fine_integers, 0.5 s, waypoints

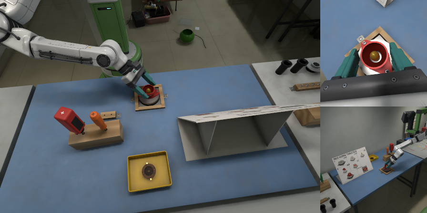R 674 229 66, 35 59 -73, 86 -52 -2, 68. Base. Camera 1116 232 638, -52 6 -85, 12 99 -1
67433,22931,6580,-22800,-12764,-8973,6757,0,0,0

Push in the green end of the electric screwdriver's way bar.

69196,16620,12266,-24761,-12608,-7123,8557,25,-40,0
